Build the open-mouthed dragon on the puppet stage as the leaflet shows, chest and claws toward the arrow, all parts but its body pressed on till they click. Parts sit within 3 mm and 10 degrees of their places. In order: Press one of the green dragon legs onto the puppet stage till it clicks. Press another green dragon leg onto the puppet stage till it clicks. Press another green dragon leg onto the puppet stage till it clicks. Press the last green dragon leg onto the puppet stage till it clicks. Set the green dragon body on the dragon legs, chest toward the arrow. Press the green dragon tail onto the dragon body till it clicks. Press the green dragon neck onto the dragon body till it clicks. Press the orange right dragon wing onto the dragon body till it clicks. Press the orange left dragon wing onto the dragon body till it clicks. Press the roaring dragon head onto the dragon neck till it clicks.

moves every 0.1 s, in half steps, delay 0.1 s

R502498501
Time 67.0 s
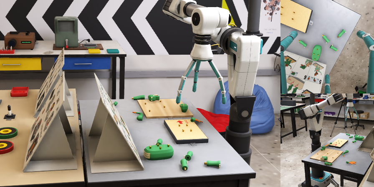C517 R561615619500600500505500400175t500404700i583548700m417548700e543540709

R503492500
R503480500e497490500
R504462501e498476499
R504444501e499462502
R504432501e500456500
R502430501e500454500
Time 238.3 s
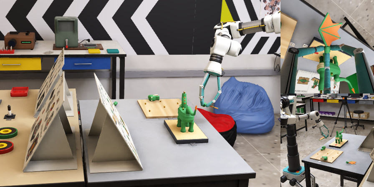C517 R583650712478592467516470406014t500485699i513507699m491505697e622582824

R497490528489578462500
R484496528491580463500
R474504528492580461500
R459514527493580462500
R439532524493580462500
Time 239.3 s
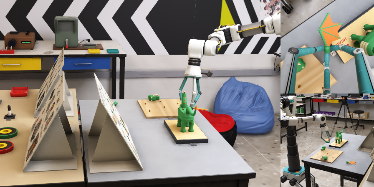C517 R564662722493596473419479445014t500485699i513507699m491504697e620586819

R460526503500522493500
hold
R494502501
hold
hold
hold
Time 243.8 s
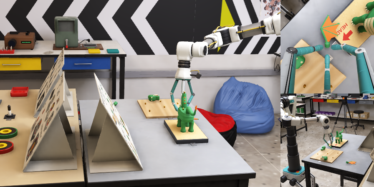C517 R557664725497597476411487457026t500480700i517510700m484509699e618587812

R521486486511456521500i502501500e496484502
R526482482517440528500
R531478479522426534500
R534478475526420535500
R535480474527418533500
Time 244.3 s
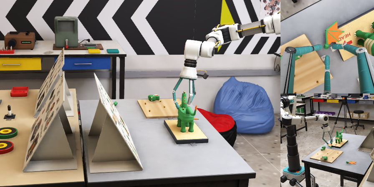C517 R561661722487598484439479423032t500477700i519511700m481511699e617584812

R535482474531418531500
R534486475533418530500
R535492474537418528500e484474475
R534494475539418527500
R535496474542418524500
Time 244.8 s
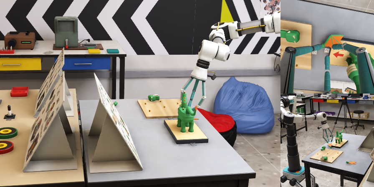C517 R566659718474596494489491401032t500477700i519511700m481511699e615581809

R537498475543420523500
R535500477547420521500
R535500477548422519500
R534500475552424517500
R534500475553424516500e480466437
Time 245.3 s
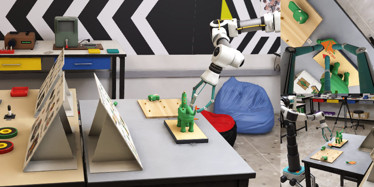C517 R571659714459591505543524413032t500477700i519511700m481511699e611576801

R534500475556426512500
R534500475559426512500
R534500475560428510500
R534500475562430507500
R534500475565432507500
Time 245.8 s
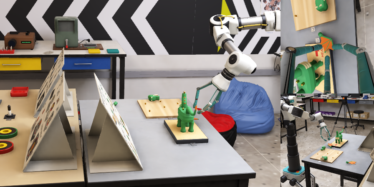C517 R577659710445582516575557466032t500477700i519511700m481511699e607568784

R534500475566434505500
R534502475568436504500
R533500477569440502500
R531502479567444501500
R526500482557456501500
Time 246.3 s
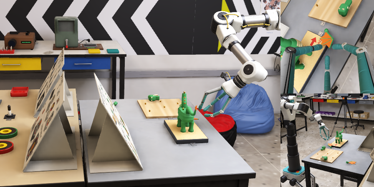C517 R582658706435572524576561523032t500477700i519511700m481511699e606564768

R521500486543466500500
R512500491526480499500
R506498495513490500500
hold
hold
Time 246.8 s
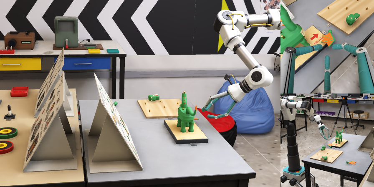C517 R585658704430566528569551551032t500477700i519511700m481511699e608561756

hold
R489510504e500500500
R476524512
R462536517
R459540517
R463536515
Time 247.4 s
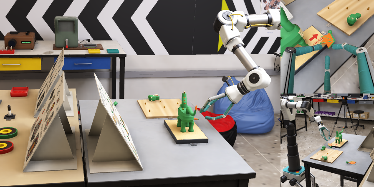C517 R581662706430566528569551551032t500477700i519511700m481511699e608562757

R470528513501498498500
R477520510e498516516
R479514511e497520523
R479508511500500500500e497524530
R477504510e497522530
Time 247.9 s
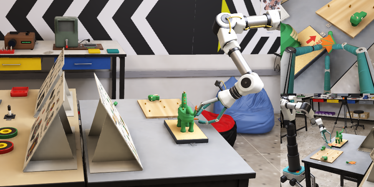C517 R575667709431566528569550552032t500477700i519511700m481511699e608565760

R479502511e498526529
R480500510t500503500i497498500m502498500e498522529
R488500506t500505500i495497500m504497500
R497504500t500505500
R504504495t500505500i495497500m504497500
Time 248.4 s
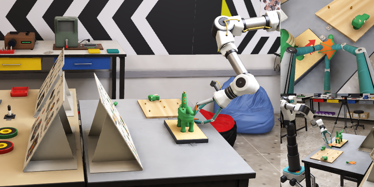C517 R571668711431566528569550551027t500480700i517509700m482511700e607569765

R505506494t500505500i495497500m504497500
Rt500505500i495497500m504497500
Rt500505500i495497500m504496500
Rt500505500i494498500m504496500
Rt500505500i493498499m504496500
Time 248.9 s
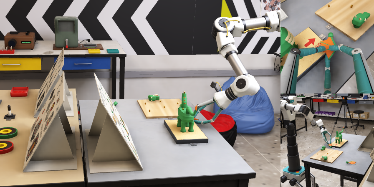C517 R571669711431566528569551552012t500489700i511504700m488509700e607570765

Rt500505500i493498499m500498499
Rt500505500i492498499
Rt500505498i490497496m509493496
R501498498t500514493i478490489m523485490
R501488498t500523488i467484482m535478483
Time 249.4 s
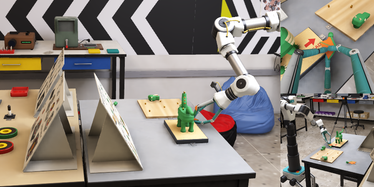C517 R571669711430566528569551552006t500495699i507501700m487509700e607570765

R501472498t500524488i466483481m536477481
R501452498
R501436498m531477482
R504430498
R503430500t500515494i475490488m517482490
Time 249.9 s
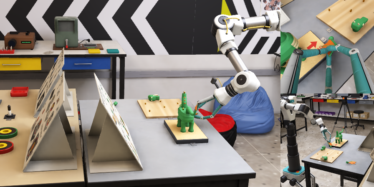C517 R571664711430566528569551552000t500498697i506499699m497508698e607567766

R503450500i476491489m516482491
Rt500514494
Rt500515494
R502494497m517483490
hold
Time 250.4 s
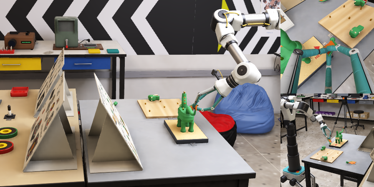C517 R571655711431566528569551552000t500497697i506499699m496508698e606561768

hold
R512476497498498499500
R524452495498498496500
R540416493494496491500
R554388491492494487500
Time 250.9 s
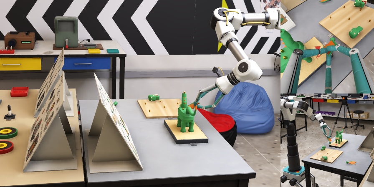C517 R573651710431567527569550552000t500497698i506499699m496508698e606559769

R563366490492492484500
R568358486492490481500
R563364477487486475500t500518492i472488486m520482488
R552378464481482468500t500520491i469487484m523480486
R530412450476478462500t500523489i466485481m526478484
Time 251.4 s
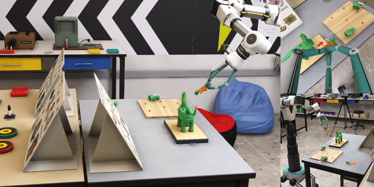C517 R585626707439577517572545553000t500497697i506499699m496508698e607544778

R506446439474474458500
R472480428471472458500t500519491i470487484m522480487
R442502421469470459500t500514494i476490489m516483491
R412520421469472464500e496544525
R396528426472476471500t500517492i472489486m520481488
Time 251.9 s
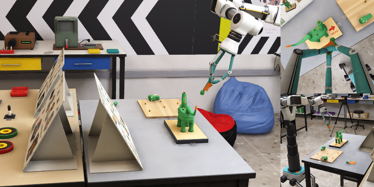C517 R584619692463592492573534559000t500497697i507499699m496508698e608542788

R400530439477482480500t500520491i469487484m523480486
R421526455482488487500t500523489i466485481m526478484
R451516472
R478506486494496498500t500522490
Rt500515494i475490488m517482490
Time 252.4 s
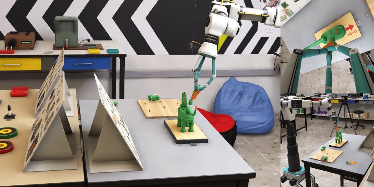C517 R568625682477595477571533562000t500498697i506499699m497508698e607550787

Ri476491489m516483491
hold
Rt500515494
hold
R501500498
R501506498500502500500
R501512498500504500500
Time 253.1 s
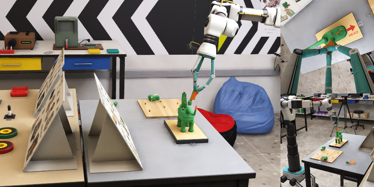C517 R568625681477594476571533562000t500497697i507499699m496508698e607550787

R503516500
R503516500
R504516498
R504516498
R502512497
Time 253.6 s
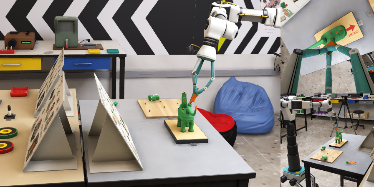C517 R567628681476594476572533561000t500497697i507499699m496508698e607553787

hold
hold
hold
hold
R500506500t500518492i471488485m521481488
R500516500t500519492m522480487
